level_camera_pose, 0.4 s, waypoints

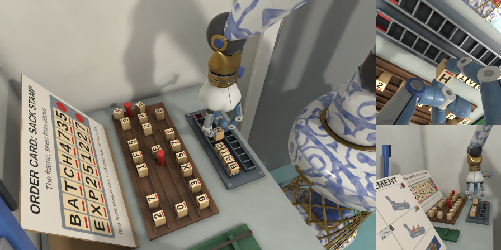R 78 489 452, 2 100 2, 44 1 -90, 29, tips 0 29 102, 17 9 146, -16 9 147. Base. Camera 568, 1 73 68, 100 -1 0
R520622363502600502544501410029t500500500i500500500m500500500 B500500500

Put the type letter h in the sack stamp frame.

R519623363500600499543500410014t500500499i494499498m507499497
